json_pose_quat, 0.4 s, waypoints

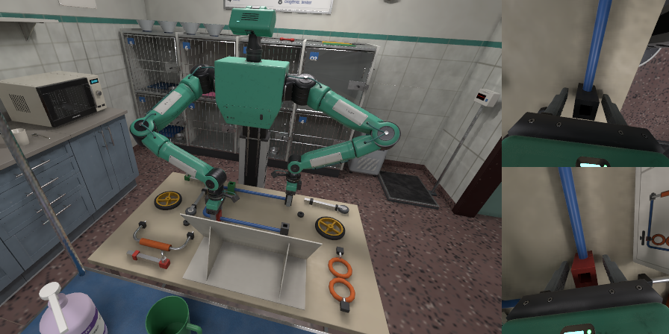R 495 -33 25, 0 0 -100, 100 0 0, 66. L 274 269 25, 0 0 -100, -100 0 0, 66. Base. Camera 1204 249 761, -84 -17 -52, -23 97 5
{"right": {"position": [0.495, -0.033, 0.025], "rotation": [0.000, 0.706, 0.708, 0.000], "gripper": 0.066}, "left": {"position": [0.274, 0.269, 0.025], "rotation": [0.001, -0.707, 0.707, 0.001], "gripper": 0.066}, "base": [0.000, 0.000, 0.000]}

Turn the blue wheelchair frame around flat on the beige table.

{"right": {"position": [0.496, -0.033, 0.026], "rotation": [0.000, 0.710, 0.704, -0.001], "gripper": 0.025}, "left": {"position": [0.274, 0.269, 0.026], "rotation": [0.000, -0.706, 0.708, 0.000], "gripper": 0.013}}
